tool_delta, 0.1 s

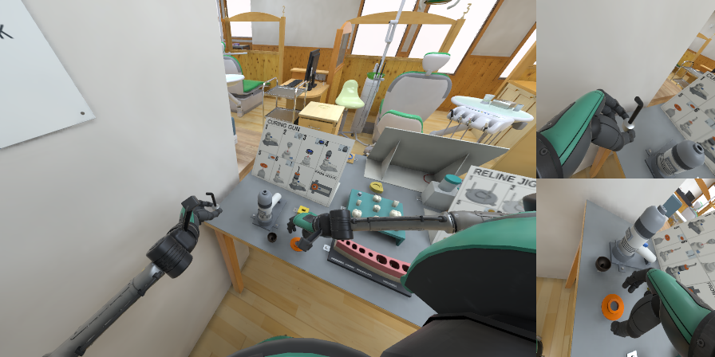R 113 567 339, 0 100 0, -54 0 84, 64, tips 14 7 124, 24 87 126, 6 86 125, -10 40 66, -22 39 60. L -163 431 359, 50 57 65, 79 1 -62, 9, tips 15 -30 124, 15 -65 125, 7 -45 65, -10 -42 58, -22 -41 53. Base. Head -20 40. Camera 610, 0 65 76, 100 0 0

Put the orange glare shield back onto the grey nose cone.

R500500500500500500502t500485500i494514500m499463469r500500500l501500500 L500500500500500500491t500494498i501506499m500500500r500500500l500500500 B500500500
